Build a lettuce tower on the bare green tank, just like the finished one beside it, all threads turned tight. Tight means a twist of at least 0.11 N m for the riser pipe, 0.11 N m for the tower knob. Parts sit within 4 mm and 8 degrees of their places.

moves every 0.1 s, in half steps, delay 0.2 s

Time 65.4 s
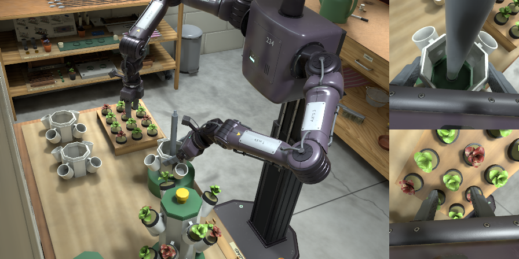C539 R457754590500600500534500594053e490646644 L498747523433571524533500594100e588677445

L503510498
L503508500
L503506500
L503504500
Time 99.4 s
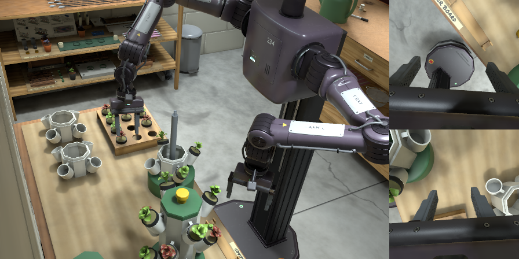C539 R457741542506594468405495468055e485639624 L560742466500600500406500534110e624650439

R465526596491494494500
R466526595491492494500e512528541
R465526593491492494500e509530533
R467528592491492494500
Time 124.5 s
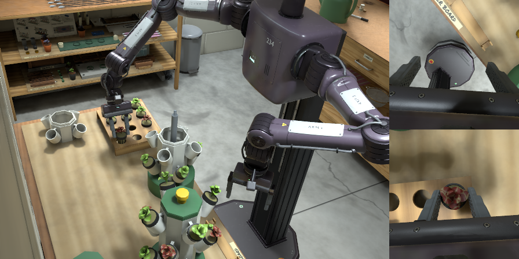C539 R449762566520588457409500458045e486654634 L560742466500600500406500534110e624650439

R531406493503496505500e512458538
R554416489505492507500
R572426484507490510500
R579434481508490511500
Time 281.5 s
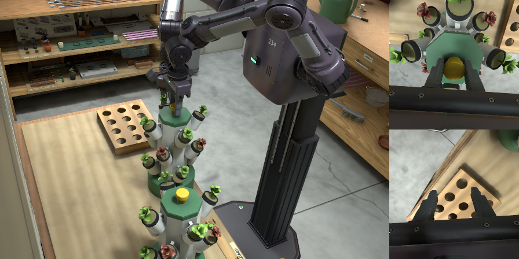C539 R491734583500600500466500406056e496634650 L500700522500600500477500597032e565592493

L504498499500606500500e494506495
L504498499500606500500e493506497
L504498499502606499500e497502502
L504498499500606500500e495502503
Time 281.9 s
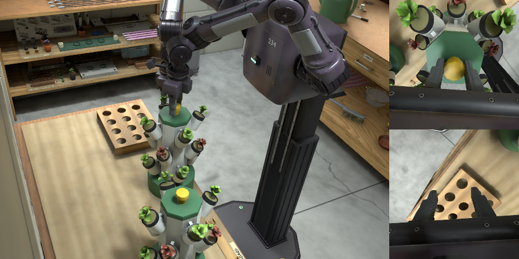C539 R491734583500600500466500406056e496634650 L500700522500600500555500584032e565592494

L504498499500606500500e494504499
L504500499502606499500e494504499
L504500499500608500500e495504503
L504498499500608500500e495504503
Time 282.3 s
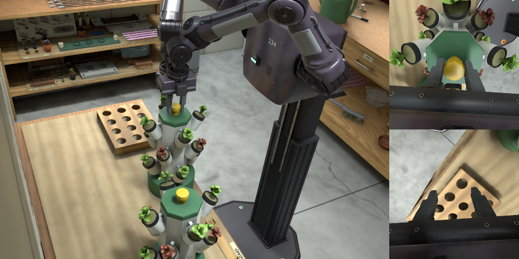C539 R492734583500600500466500406056e496634650 L500700522500600500598500518032e565592494

L503500498500606500500
L503500498500606500500
L504498499500582500500
L504498499500538500500
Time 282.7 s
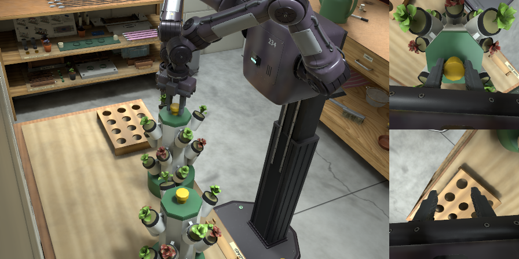C539 R492734583500600500466500406056e496634650 L500700522500600500580500440032e566590497

hold
hold
L504498499500500500500
L504498499500500500511
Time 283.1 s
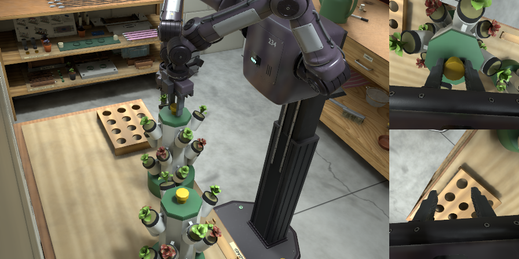C539 R491734583500600500466500406056e496634650 L500700522500600500561500421032e567590498

hold
hold
hold
hold
hold
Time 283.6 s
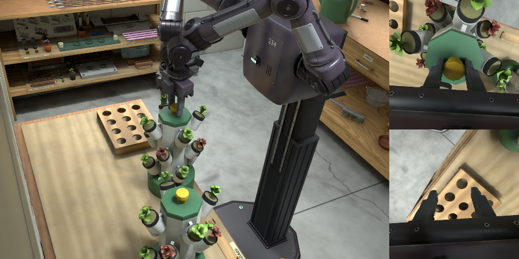C539 R492734583500600500466500406056e496634650 L500700522500600500561500421043e567590498

L502500499500476500500
L502500499500434500500
L503498498500404500500
L504498499500396500500
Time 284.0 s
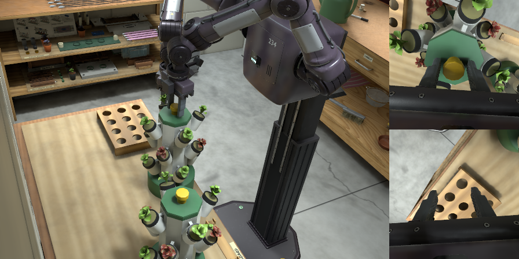C539 R492734583500600499466499406056e496634650 L500700522500600500572500431043e566591496

L504500499500394500500
L503500500500394500500
L502498499500396500500
L503498500500396500500
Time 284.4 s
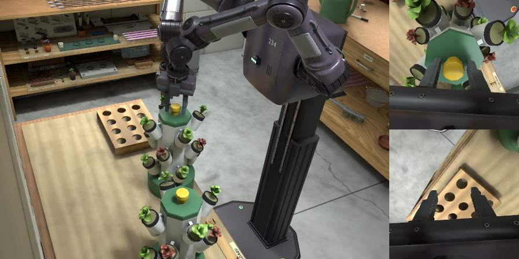C539 R492734583500600500466500406056e496634650 L500700522500600500600500503043e563595489

L504498499500394500500
L503498498500394500500
L502500499500396500500e485522486
L504500499500396500500
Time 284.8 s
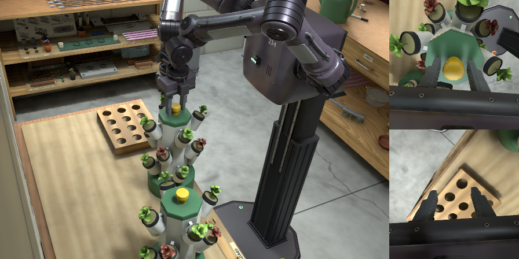C539 R492734583500600499466500406056e496634650 L500700522500600500567500574043e561601483

L504498499500394500500
L504498499500394500500
L503500500500396500500
L502500499500396500500
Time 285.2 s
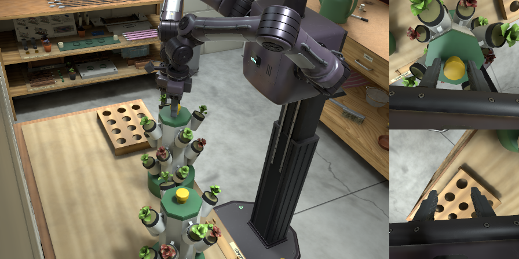C539 R492734583500600500466500406056e496634650 L500700522500600500492500600043e558606478

L504498499500394500500e488522494
L504498499500394500500e494506502
L504498499500394500500e495504503
L504500499500396500500e496500505
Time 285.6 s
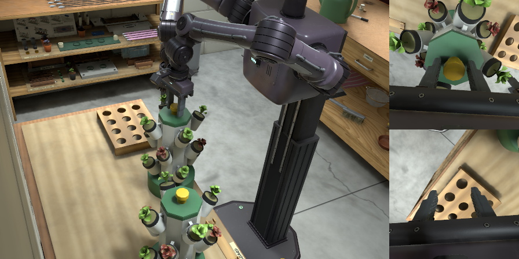C539 R491734583500600500466500406056e496634650 L500700522500600500423500563043e557610476

L504500499500396500500e495504503
L503498500500394500500e496502505
L502498499502394499500e497502502
L503498498500394500500e499498506
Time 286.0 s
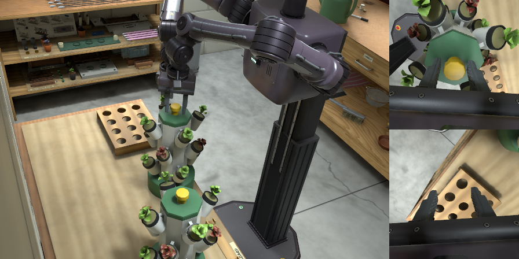C539 R492734583500600499466500406056e496634650 L500700522500600500401500489043e557610476

L504500499500394500500e497502502
L504500499500396500500e497500502
L504498499500396500500
L504498499500394500500e496510498
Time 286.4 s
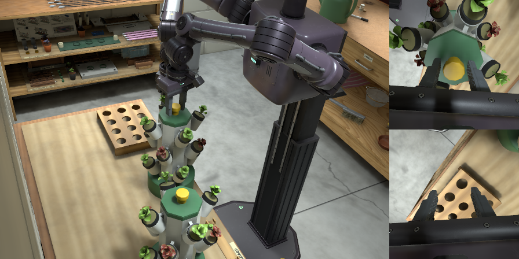C539 R492734583500600500466500406056e496634650 L500700522500600500440500420043e557610476

L502500499500418500500e501498504
L502498499500462500500
L504498499500490500500
hold
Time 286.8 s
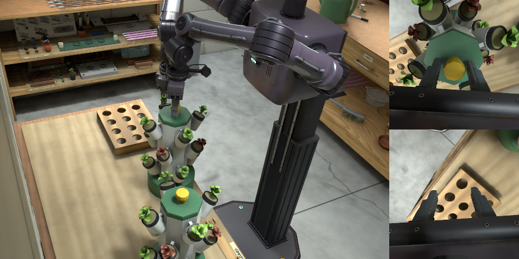C539 R491734583500600500466500406056e496634650 L500700522500600500502500400043e556610476

hold
hold
L504500499500500500491
hold
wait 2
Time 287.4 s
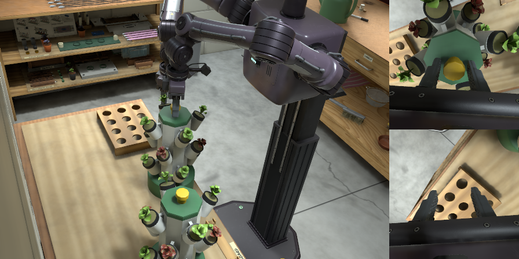C539 R492734583500600500466500406056e496634650 L500700522500600500503500400043e556611476

hold
L503498498501500502491
hold
hold
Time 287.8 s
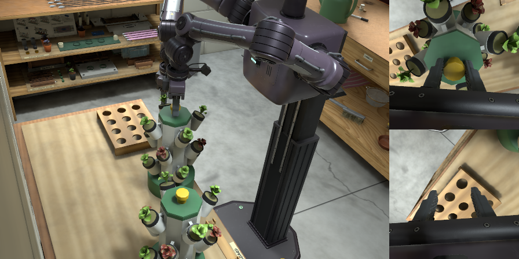C539 R492734583500600500466500406056e496634650 L500700522500600500503500400033e556611476

L503498500500508500500
L503498500500546500491e501488512
L503498500500586500500
L504498499500602500500e508476519
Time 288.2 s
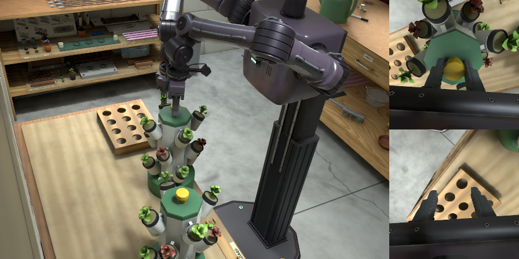C539 R492734583500600500466500406056e496634650 L500700522500600500488500401032e557609477

L504498499500604500500
L503498500500606500500
L503498500500606500500e508476521
L504498499501606502500
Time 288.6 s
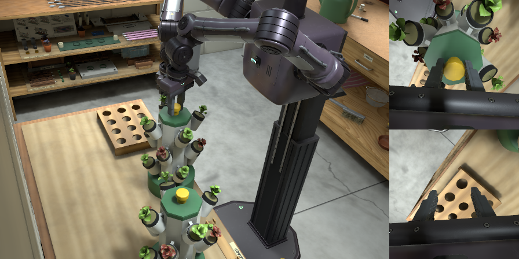C539 R492734583500600500466500406056e496634650 L500700522500600500421500439032e559604480

L504498499500604500500e510476525
L503498500500604500500
L503498500500606500500
L504498499500606500500e508478529
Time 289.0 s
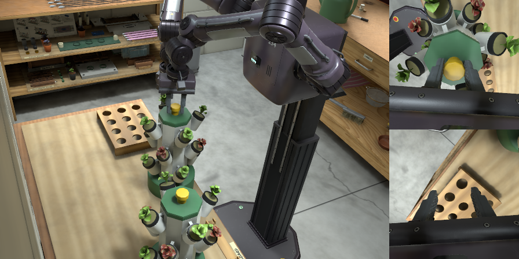C539 R492734583500600500466500406056e496634650 L500700522500600500401500515032e561599485

L504498499500606500500
L504498499500606500500
L504498499500606500500
L504498499500606500500
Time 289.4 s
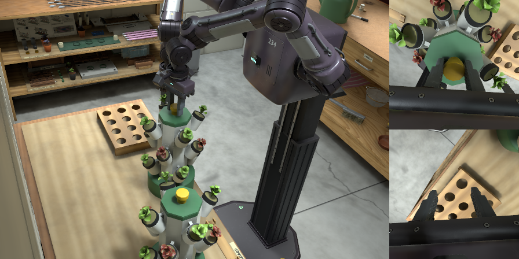C539 R492734583500600500466500406056e496634650 L500700522500600500443500582032e564594491

L504498499500604500500e501496512
L504498499500604500500e496502501
L504498499500606500500e496504501
L504498499500606500500e496504501
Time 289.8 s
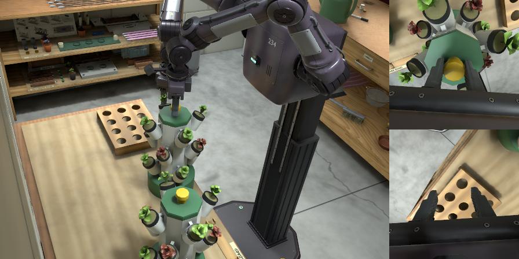C539 R491734583500600500466500406056e496634650 L500700522500600500520500598032e565592494

L504498499500604500500e496504498
L504498499500604500500e496502501
L504498499500606500500e497502502
L504498499500606500500e496504501
